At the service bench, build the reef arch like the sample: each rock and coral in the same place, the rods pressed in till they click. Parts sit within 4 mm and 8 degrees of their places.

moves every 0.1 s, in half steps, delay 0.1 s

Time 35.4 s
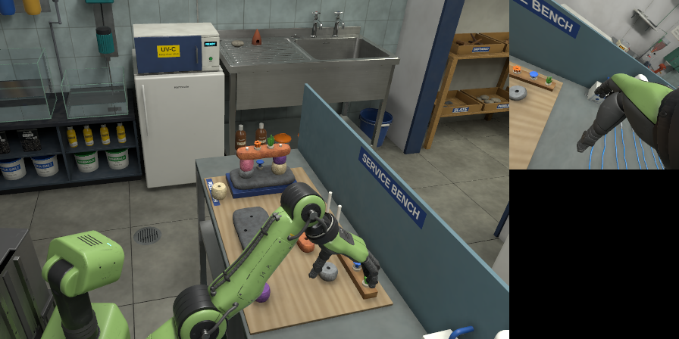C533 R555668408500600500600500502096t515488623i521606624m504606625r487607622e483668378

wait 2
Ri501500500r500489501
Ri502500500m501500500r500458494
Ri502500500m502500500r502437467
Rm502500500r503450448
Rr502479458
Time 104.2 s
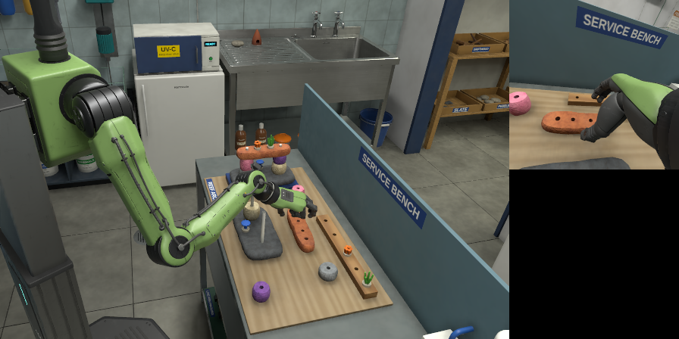C533 R543704495524591534597482482070t515504625i524589625m506589625r490540566e457676429

B500500437
B500500447
R500500503 B500500462
B500500480
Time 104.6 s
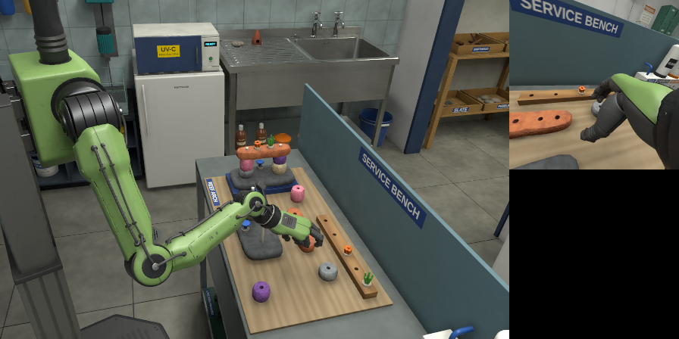C533 R544704469529591530593482467070t515504625i524589625m506589625r490540566e448676417

hold
R502498504
hold
R499500502
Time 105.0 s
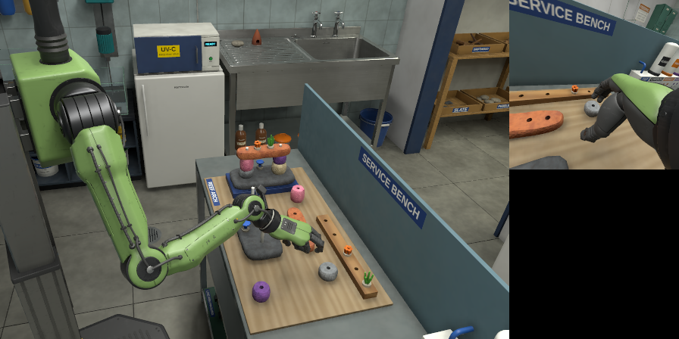C533 R544704468529591529592482466070t515504625i524589625m506589625r490540566e448676417

hold
hold
hold
R515504497500504500500
R533510490500506503500
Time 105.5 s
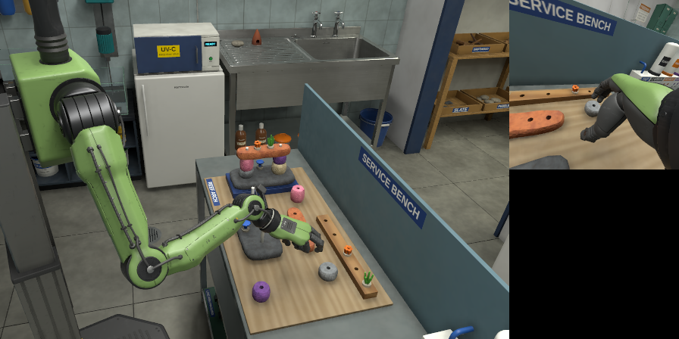C533 R544704468529591529592482466070t515504625i524589625m506589625r490540566e449676418

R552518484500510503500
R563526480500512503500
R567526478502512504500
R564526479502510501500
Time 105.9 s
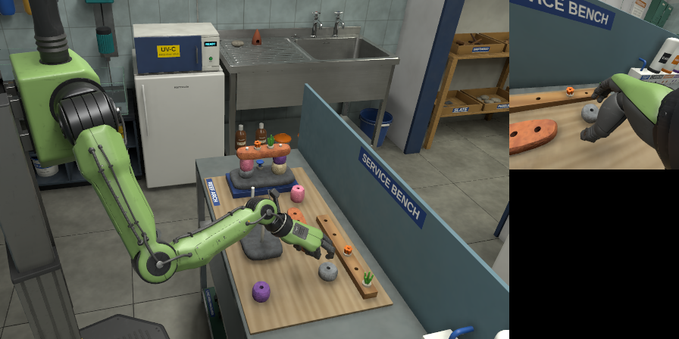C533 R555709465529592528590484459070t515504625i524589625m506589625r490540566e456675424

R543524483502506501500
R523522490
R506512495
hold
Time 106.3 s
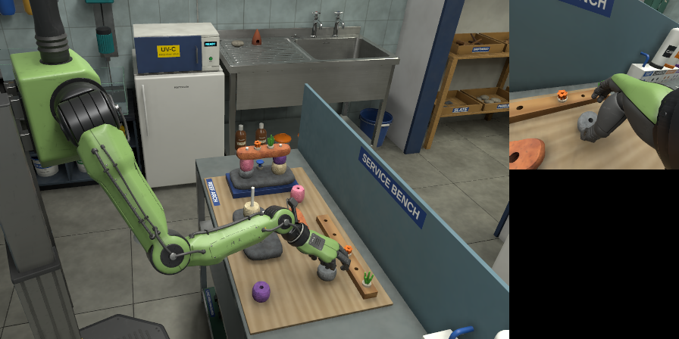C533 R563714462529592528589486456070t515504625i524589625m506589625r490540566e460675427

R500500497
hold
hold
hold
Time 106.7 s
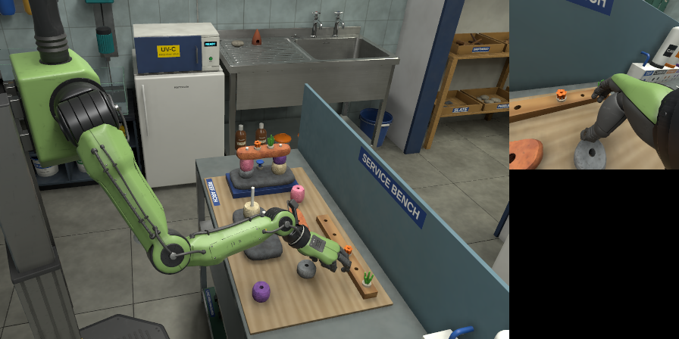C533 R563714462529592528588486456070t515504625i524589625m506589625r490540566e460675427

R483492502
R466488505500498500500
R448488506500496500500
R438494506500494500500
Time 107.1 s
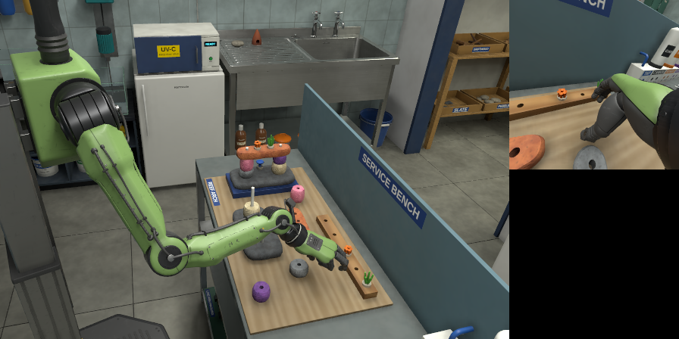C533 R559713462529592528589485456070t515504625i524589625m506589625r490540566e456675423

R448504506500494500500
R469514504500494500500
R489514504500496500500
hold
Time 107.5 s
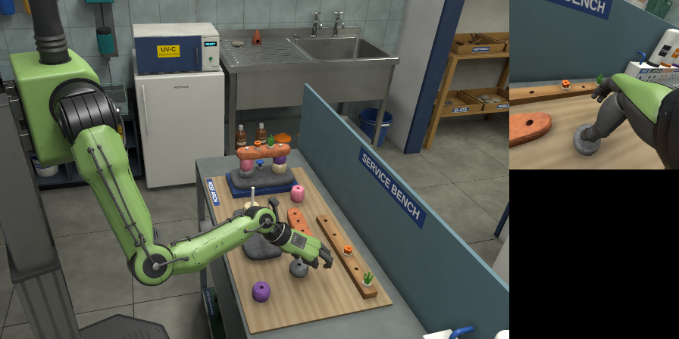C533 R550713463528592529591485460070t515504625i524589625m506589625r490540566e450676419

R499502502
hold
hold
hold
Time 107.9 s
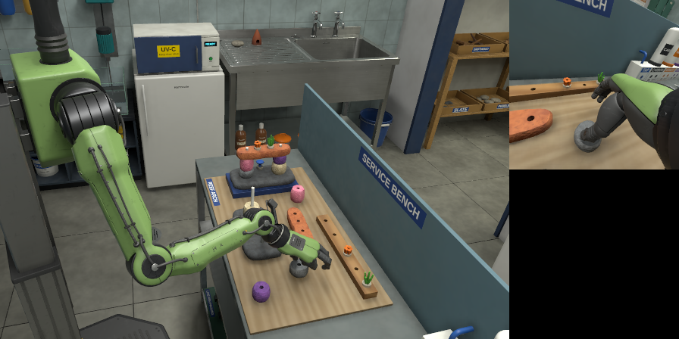C533 R550714463527592529591485460070t515504625i524589625m506589625r490540566e450677419

hold
R486500505500498500500
R471500505500496500500
R466500505500494500500
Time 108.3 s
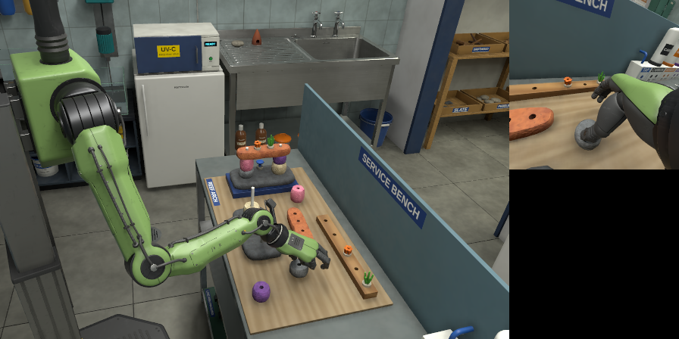C533 R547714464527592529591486462070t515504625i524589625m506589625r490540566e448677418

R472500504
R485500503
hold
R499502502
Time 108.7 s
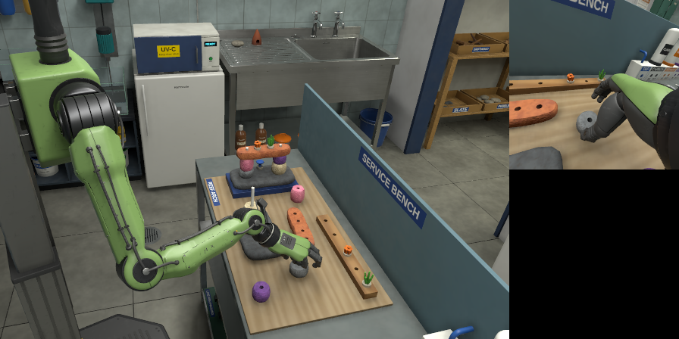C533 R543714464526592530592485463070t515504625i524589625m506589625r490540566e446677416

hold
hold
hold
R500512500500498500500t500504500i500494500m500495500
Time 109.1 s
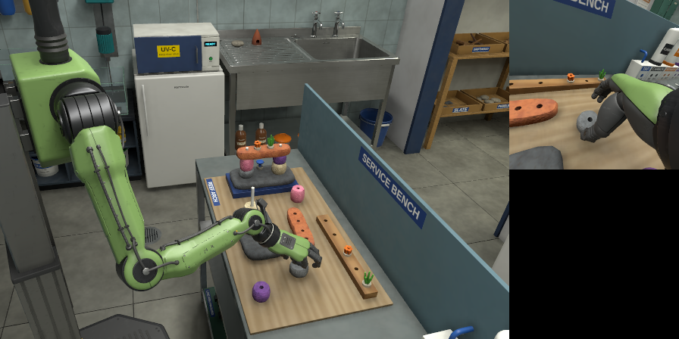C533 R543714464526592530592486464070t515504625i524589625m506589625r490540566e446677416

R500524500500496500500
R497530500500494500500t500504500i500495500m500495500
R497528500500494500500t500504500i500495500m500495500
R499526502t500504500i500495500m500495500
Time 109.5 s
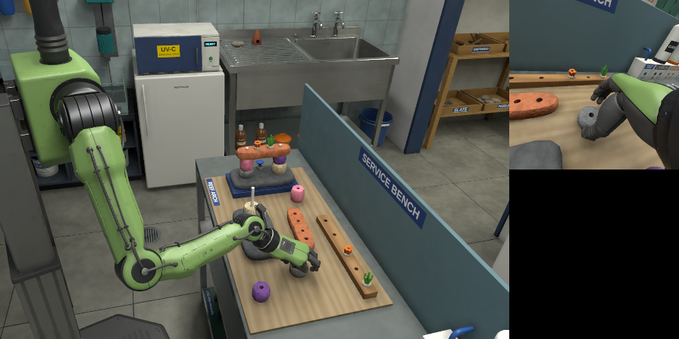C533 R543720464525592531593485467059t515508625i524582625m506583626r490540566e444678417

R500524500500496500500t500504500i500495500m500495500
R500514500t500504500i500495500m500495500
Rt500504500i499500500m500495500
Rt500499500m500494500
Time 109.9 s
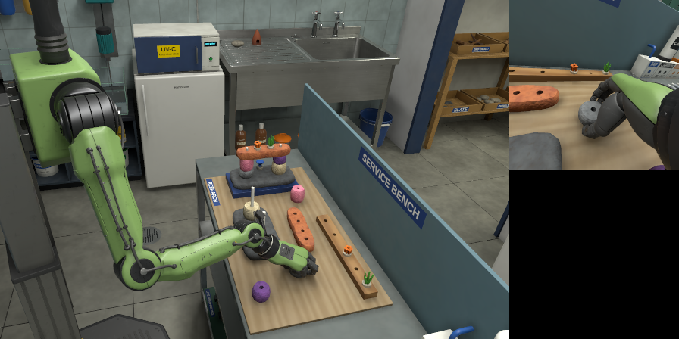C533 R542723464525592531594485468051t515512625i524578625m506577626r490540566e444678418

Rt500505500i500497500m500497499
Rt500517498i500491499m500493498r500500498
Rt501528495i499486498m499488496r500500497
Rt501530494i499486498m499487496
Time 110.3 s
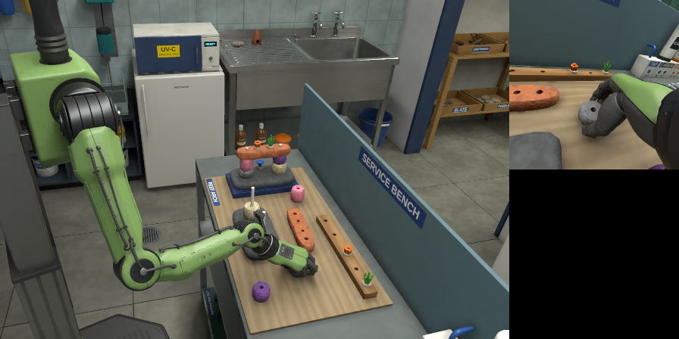C533 R542723464525592531594485468048t516513625i524577625m506576625r490541564e444678418

R502496501t501531493i498484497m500485495r500500497
R500478500500502500500r500500497
R498456503500506500500t502530493m500485496
R490432507500508500500r500501497
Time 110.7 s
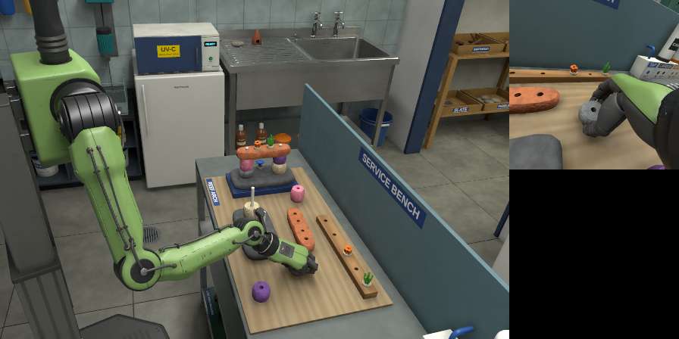C533 R542719464525592531593486467047t515514625i524576625m506576625r490541560e444678417

R481418515500506500500
R465414526
R456418534r500501498
R447424540500496500500
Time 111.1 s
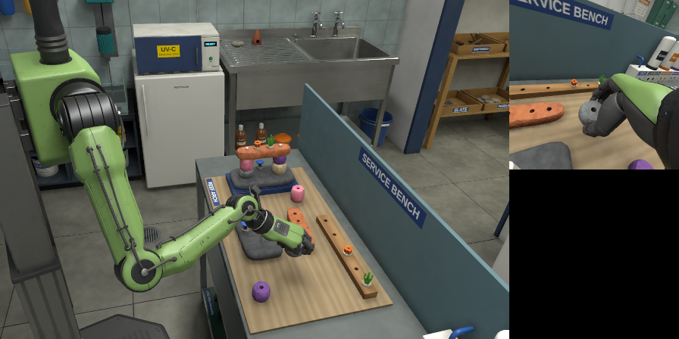C533 R536701469526592530592485464047t515514625i524576625m506576625r490542558e445677415

R444430543500492500500
R444434543500490500500
R450440540500490500500
R461458531500492500500
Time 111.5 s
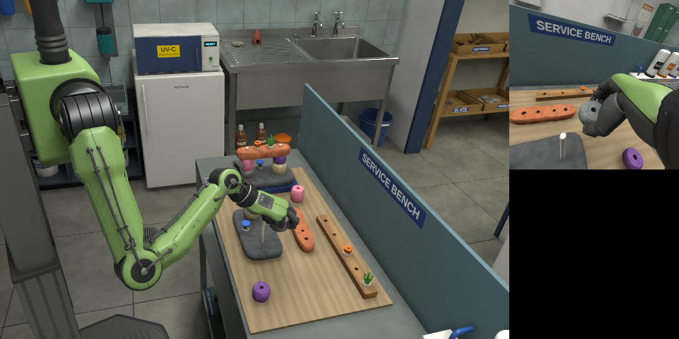C533 R525687477525592531594485470047t515514625i524576625m506576625r490542557e444679419

R473476522500494500500
R487490513
hold
R499500502500500500500
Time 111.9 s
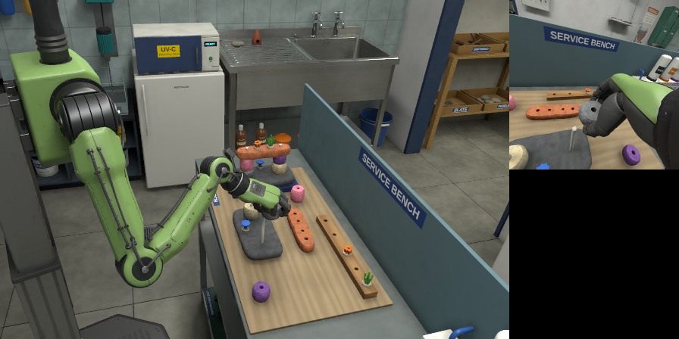C533 R521684480524592532595485472047t515514625i524576625m506576625r490542557e443680422

hold
hold
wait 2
R491500518500494500500
R482502534500486500500
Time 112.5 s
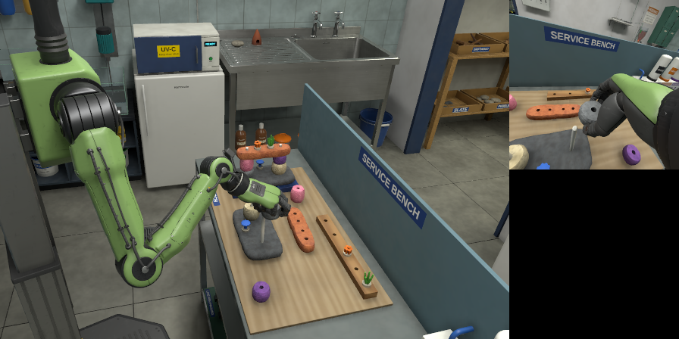C533 R521684481523592533595485474047t515514625i524576625m506576625r490542557e443681423

R478504539500484500500
R482510534500486500500
R490518520500490500500
R495526506500494500500
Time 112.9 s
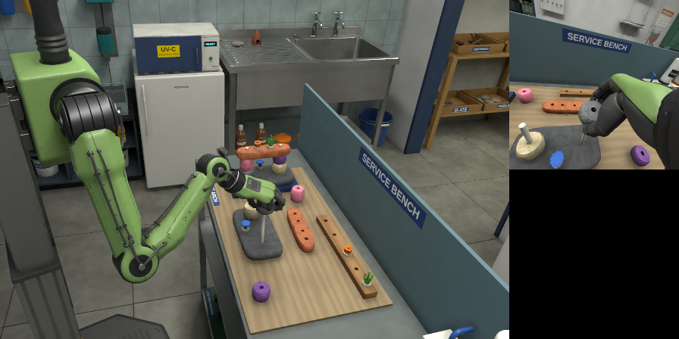C533 R517686488520592535598485483047t515514625i524576625m506576625r490542557e439684429

R500534500500496500500
R500542500500496500500
R499554502500494500500
R499568502500494500500
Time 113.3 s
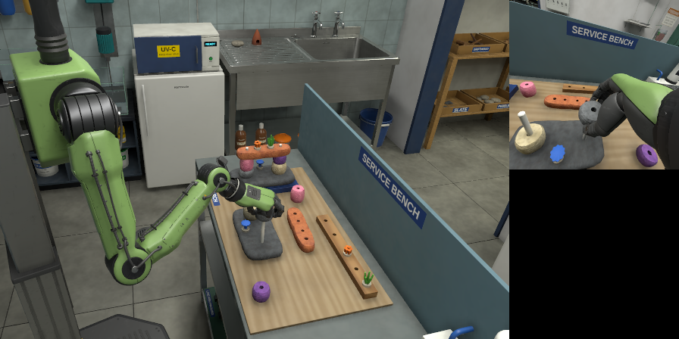C533 R517695488518592535598485487047t515514625i524576625m506576625r490542557e434684427

R500572500500494500500
R500572500500494500500
R500566500500494500500
R500558500501496498500
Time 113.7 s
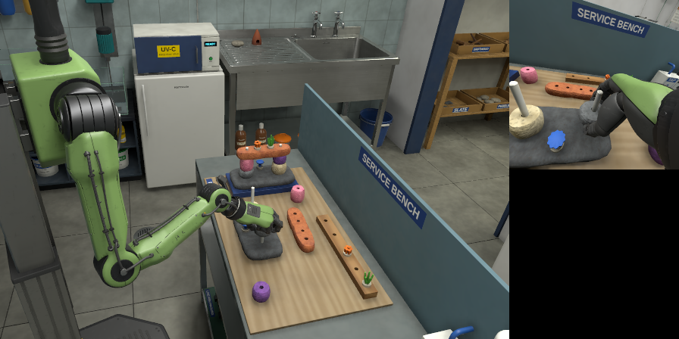C533 R517710488516592536599486492047t515514625i524576625m506576625r490542557e428685426

R500542500501496498500
R498528499500498500500
R500512500
hold
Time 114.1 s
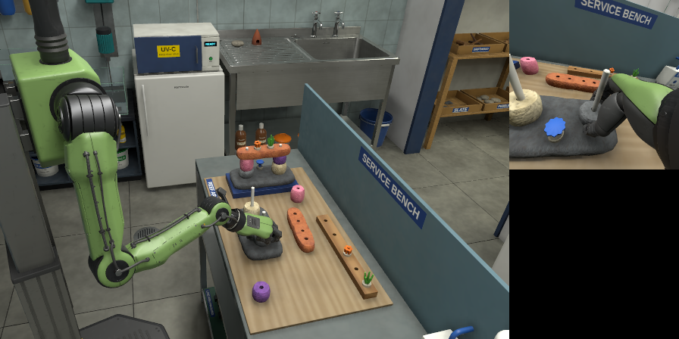C533 R517716488516592537599485493047t515514624i524576625m506576625r490542557e426685426

hold
Rt502523496i499488498m500489497r500501499
Rt501508499i500496499m500496499r500500499
Rt500499500i500501500m500501500r500499500
Rt500498500i500502500m500502500r500499501
Rt500497500i500503500m500503500r500500501
Rt500495500i500503500m500503500
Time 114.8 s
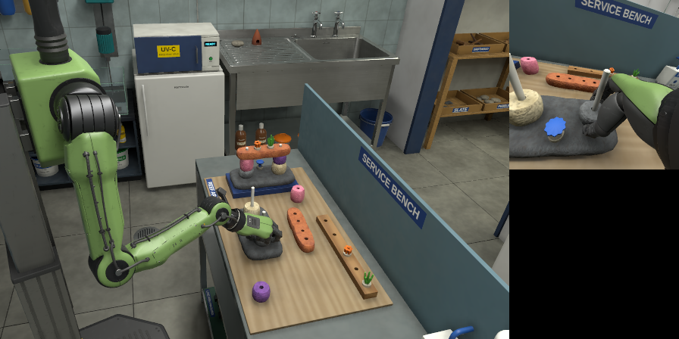C533 R517716488516592537599485493052t515513624i524580625m506579625r490542557e426685427

Rt500490500i500509500m500509500r500499504
Rt499490500i500507500r500499505
Rt499491500m500505500r500499506
Rt498493500r500499505
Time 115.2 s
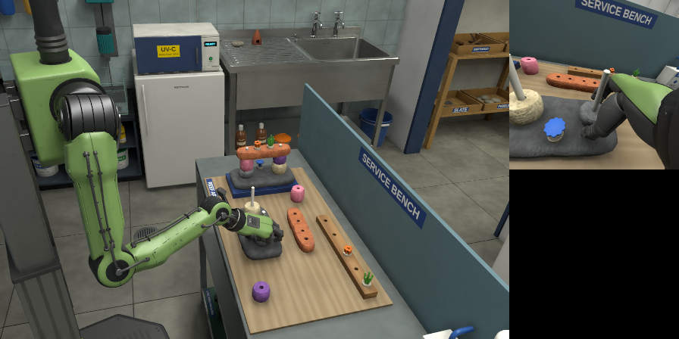C533 R517716488516592537599485493065t516507625i524587625m506587625r490541562e426685427

Rr500499504
R500500497t497495499
R500494497
R501472496500502500500t497497499
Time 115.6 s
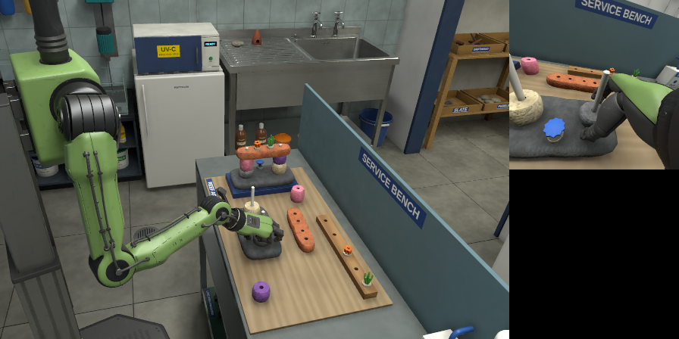C533 R517716488516592537599486493070t515502624i524587625m506587625r490540566e426685427

R502452491500506500500t499502500
R500454460498514503500t501504501
R497470425494522508500
R497490402493528510500t501503500
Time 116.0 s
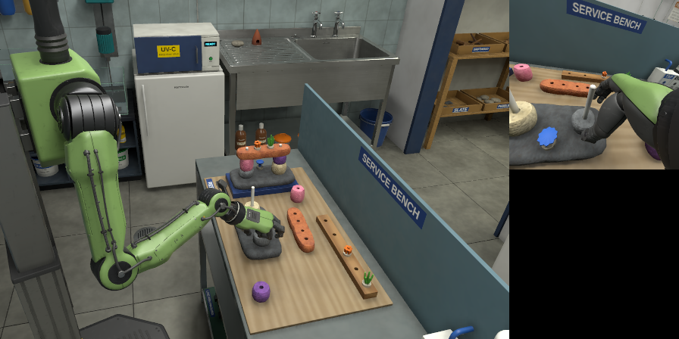C533 R517708480517593533598488484068t514505625i524587625m506587625r490540566e430682418

R498502398493532512500
R498506408494536511500
R499504419494536511500
R499504429496536509500
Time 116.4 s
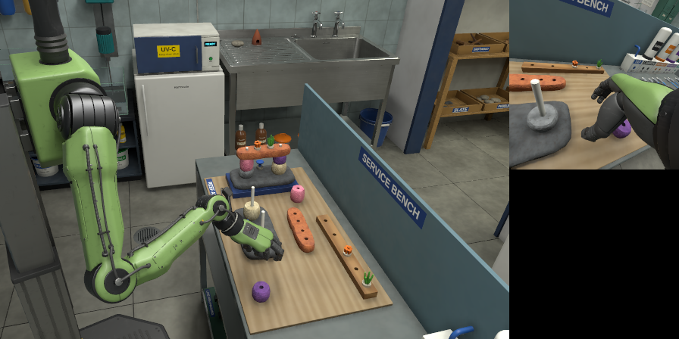C533 R516709460517595525592494461066t515507624i524587625m506587625r490540566e434673403

R498504436497536508500
R500504444497536508500
R499502452498536506500
R500502457499536504500
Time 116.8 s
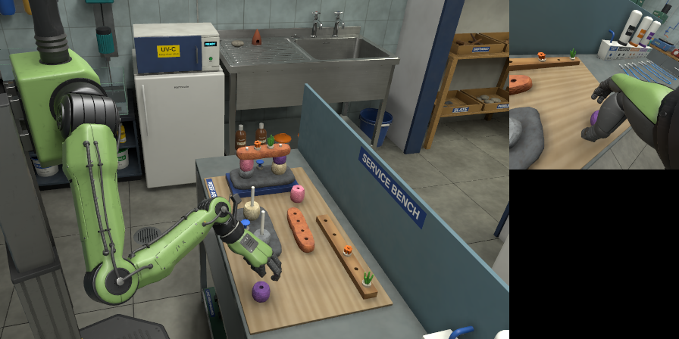C533 R516709448518596520579498438066t515507624i524587625m506587625r490540566e437669399

R498504463499532504500
R499512474499520504500
R499518482
R500514490
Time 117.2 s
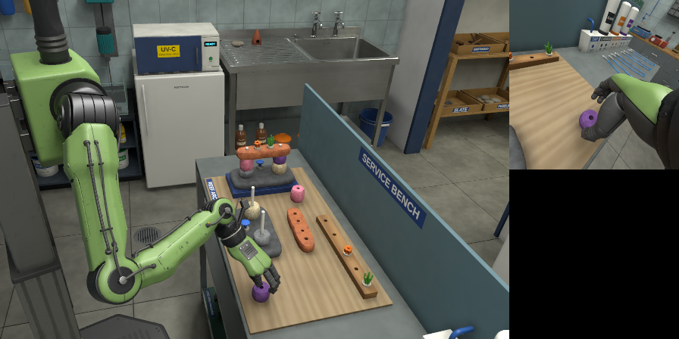C533 R516711442518597517568500427066t515507624i524587625m506587625r490540566e438669399

hold
R500500500500500500500
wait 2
R500510500500494500500t500506500i500495500m500495500
R501524498500488500500
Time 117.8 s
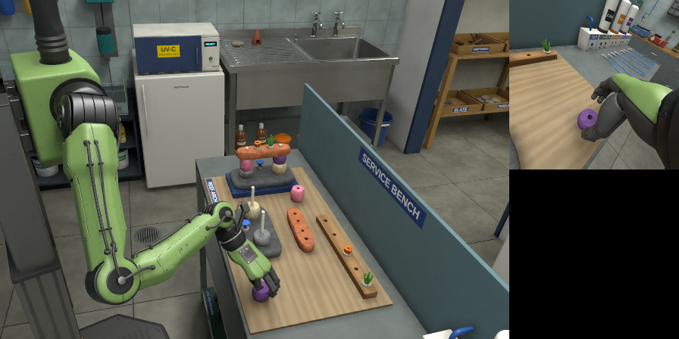C533 R516713441518597517568500427066t515507624i524587625m506587625r490540566e437668398

R500532497500484500500i500495500m500495500
R500534497500482500500t500504500i500495500m500495500
R498532499500484500500t500504500i500495500m500495500
R500526500500488500500t500504500i500495500m500495500
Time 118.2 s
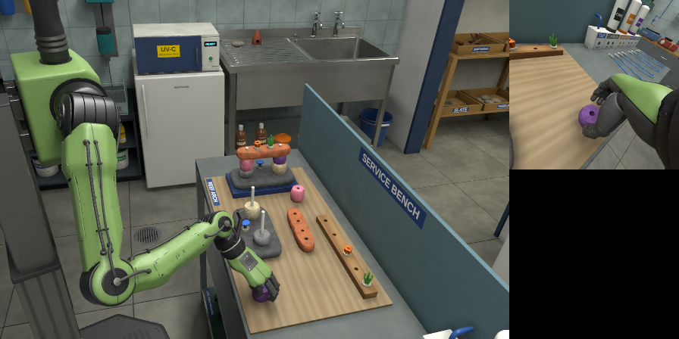C533 R516719441516597518576500435052t515513624i524580625m506580625r490540566e434668397

R500516500500492500500t500504500i500495500m500495500
Rt500504500i500495500m500495500
Rt500499500i500498500m501495500
Rt500505500i499498500m500498499
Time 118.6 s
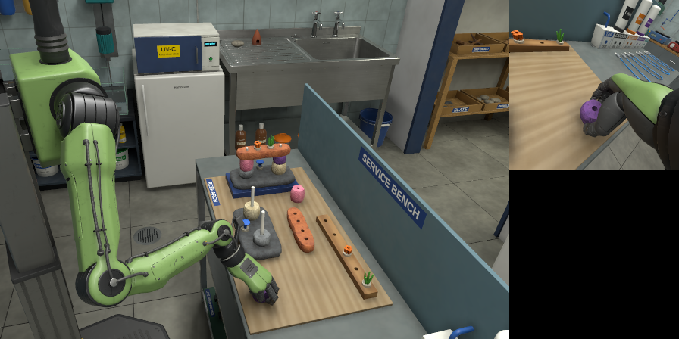C533 R516722441515597519579500439045t515515624i524575625m506575626r490540566e433668397

Rt501517498i499493499m500494498r500501498
Rt502528493i499488497m500489496r500500497
Rt502529493i499486497m500487496r500500497
R500496500500502500500t503529492i498484496m500485495r500500497
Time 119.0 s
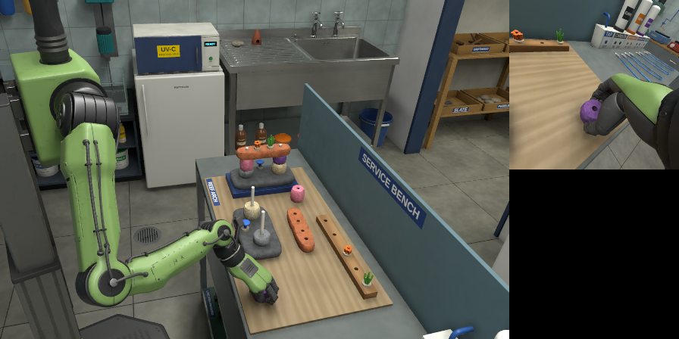C533 R516722441515597519579500439041t515518624i524575625m506575625r490540563e433668397

R499484502500508500500i498484497r500500497
R499468504500514500500
R499444512500520500500r500501497
R497426523500522500500
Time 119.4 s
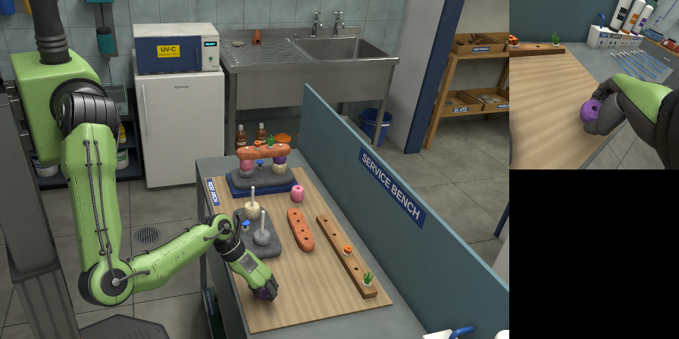C533 R515716441516597518573500432041t515518624i524574625m507574625r490541560e435668398

R496418542500510500500
R495420559500494500500r500501498
R494428571500478500500
R495436576500468500500
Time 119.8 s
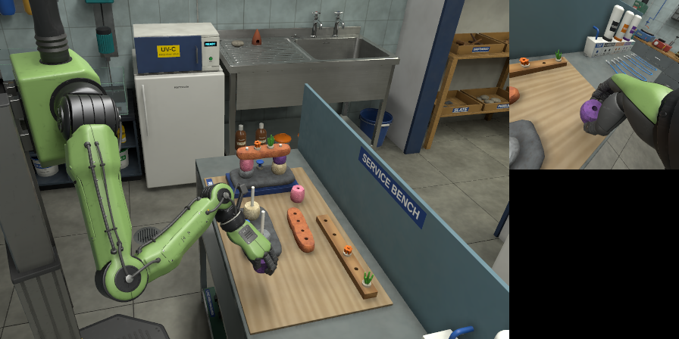C533 R514699453516597518575500433041t515518624i524574625m507574625r490542557e441673406

R493444578500464500500r500501499
R492448580500464500500
R493454578500464500500
R495462576500466500500
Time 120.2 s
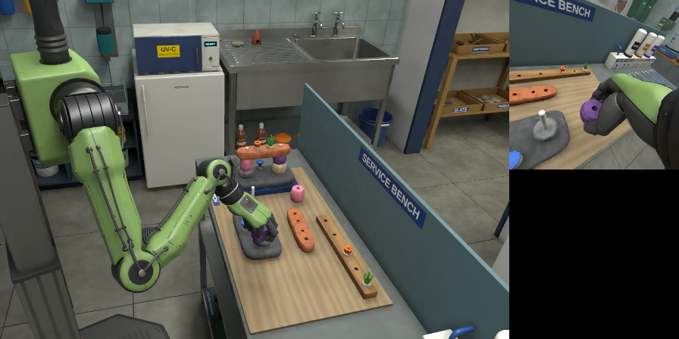C533 R513688469511597521589500455041t515518624i524574625m507574625r490543556e444679420

R495472576500466500500
R494478574500464500500
R493484575500464500500
R493490575500466500500
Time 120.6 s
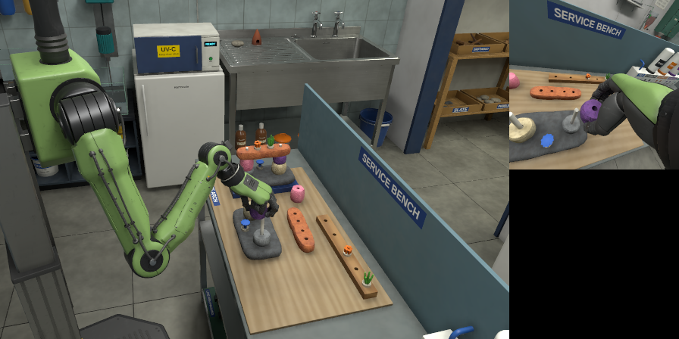C533 R512683484505597523598500479041t515518624i524574625m507574625r490543556e445683436

R493494578500466500500
R493496578500466500500
R493498578500466500500
R493500572500470500500
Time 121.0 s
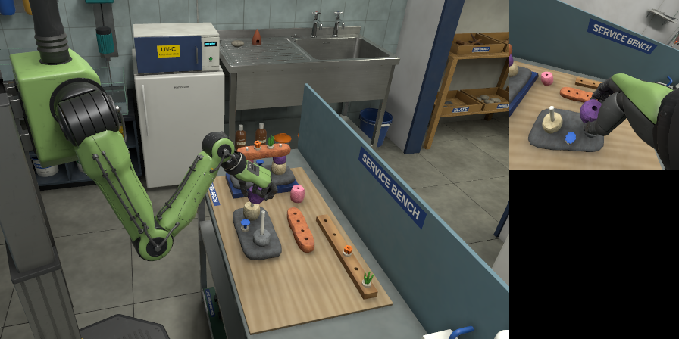C533 R510683500499597524600500504041t515518624i524574625m507574625r490543556e444685453

R495502556501476498500
R495504539501484498500
hold
R498500506
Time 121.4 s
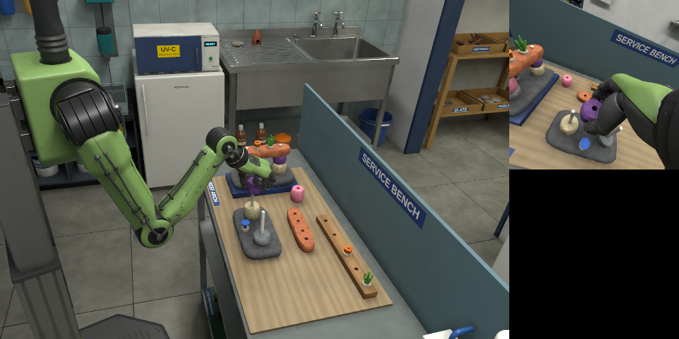C533 R509683509496597524599500517041t515518624i524574625m507574625r490543556e442685461

hold
R499500502500500500500
hold
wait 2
R498500516500494500500
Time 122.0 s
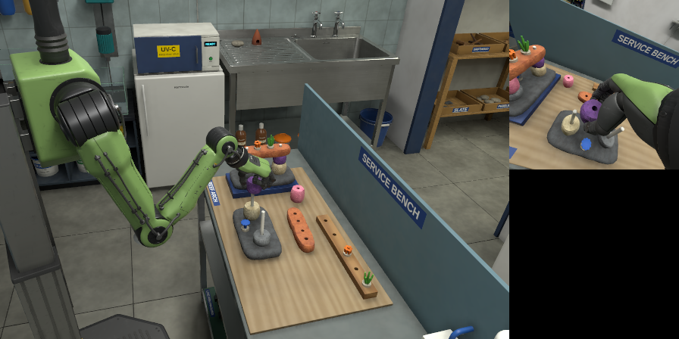C533 R509683509496597524599500517041t515518624i524574625m507574625r490543556e442685461

R497500533500486500500
R497502543500484500500
R497506540500484500500
R498514526
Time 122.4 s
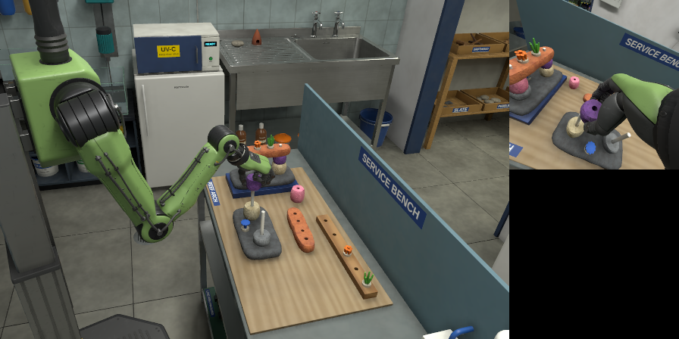C533 R509684516494597523597500526041t515518624i524574625m507574625r490543556e441684468

R498522509
R497528500
R498532499
R500546500
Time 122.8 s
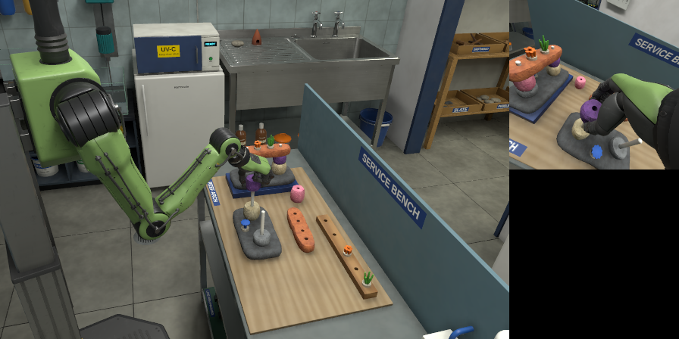C533 R508689518493597523596500528041t515518624i524574625m507574625r490543556e438685467

R500560500
R500560500t504529492m499485496
R501552498
R500540497
